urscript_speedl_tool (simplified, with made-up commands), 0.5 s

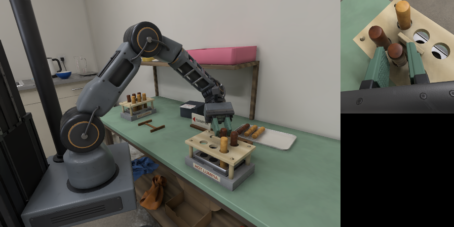R 159 277 575, 1 53 -85, -100 0 -1, 28. Base. Camera 1155, -2 34 94, 100 7 0

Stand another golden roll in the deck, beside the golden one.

speedl(in_tool([0.085, -0.019, -0.072, -0.10, -0.21, 0.06]), a=5)
rq_move(178)
set_base([0.000, 0.000, 0.000])
